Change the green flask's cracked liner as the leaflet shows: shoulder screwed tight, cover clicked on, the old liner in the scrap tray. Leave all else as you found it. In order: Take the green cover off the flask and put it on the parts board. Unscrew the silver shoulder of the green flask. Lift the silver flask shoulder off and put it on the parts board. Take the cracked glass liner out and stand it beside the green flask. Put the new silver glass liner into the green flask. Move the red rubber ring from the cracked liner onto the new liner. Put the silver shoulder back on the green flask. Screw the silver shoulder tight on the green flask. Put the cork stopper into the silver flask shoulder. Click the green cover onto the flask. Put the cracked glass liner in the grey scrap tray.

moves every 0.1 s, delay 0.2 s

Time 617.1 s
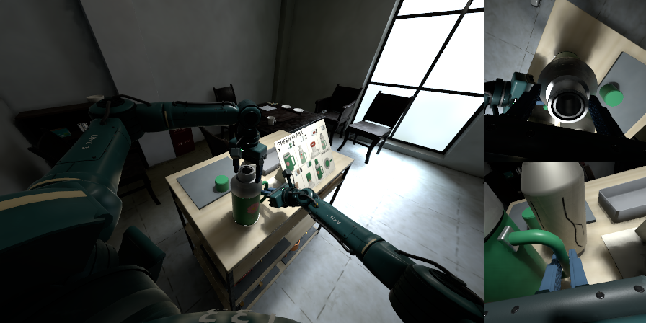C535 R523630370445550567577500564013e571580265 L505594353500600500419500559076e432537334 E533535

hold
L499485500
L499470500500499500495
L500470503501494500500e501485498
L501478506500488500500
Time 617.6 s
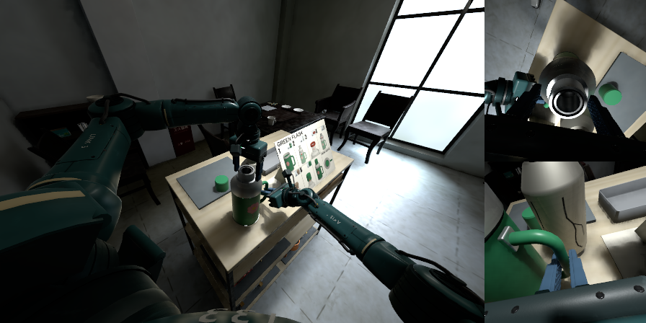C535 R523630370445550567577500564013e571580264 L505588353500600500419500559072e432535334 E533535

L502486512500484500500
L503492517500482500500
L504495522500482500500
L504496525500482500500
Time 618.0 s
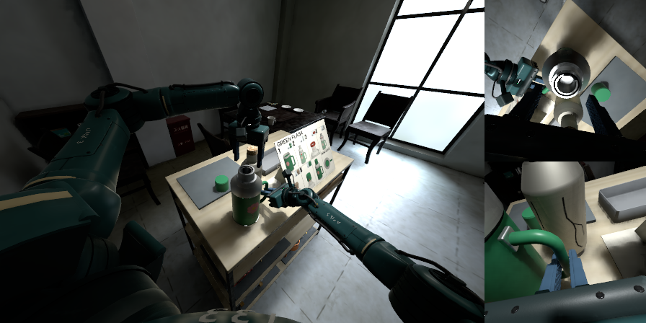C535 R523630370445550567577500564013e571580265 L506581358500600500408500540071e434531334 E533535

L504497528500481500500
L504497530500481500500
L505498530500482500500
L505500530501482500500
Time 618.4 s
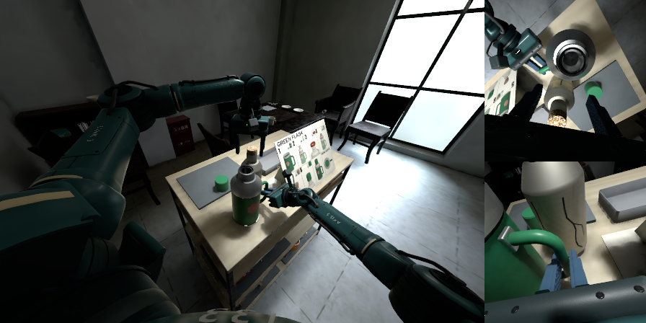C535 R523630370445550567577500564013e571580264 L508580370500600499401500513071e441531336 E533535

L504502529501482500500e520498502
L504504526501482500500
L504505522501482500500
L503507518500482500500
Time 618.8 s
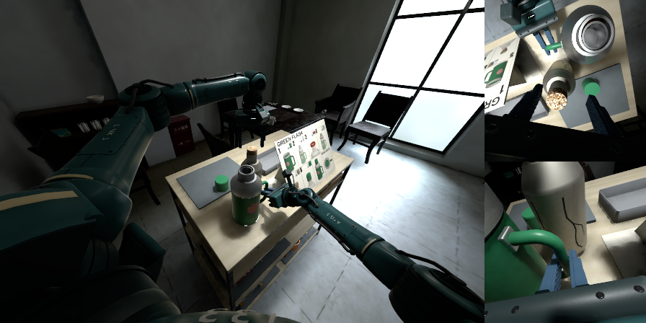C535 R523630370445550567577500564013e571580264 L510580382500600500401500485071e450530337 E533535

L502507513500485499500
L502507508501489500500
L501504503501494500500
hold
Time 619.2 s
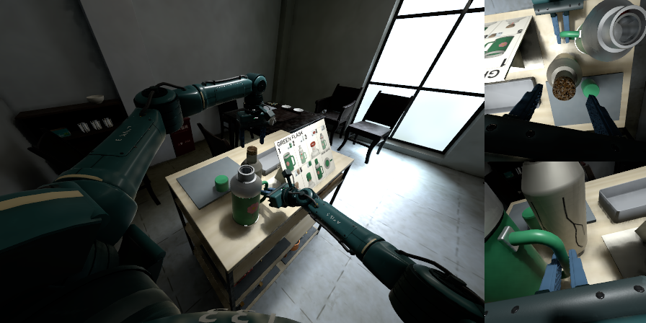C535 R523630370444550567577500564013e571580264 L511583388500600500407500464071e455532337 E533535

L499500500
L500500500500500500500
L500500500
L500501500500500500482
L500507500
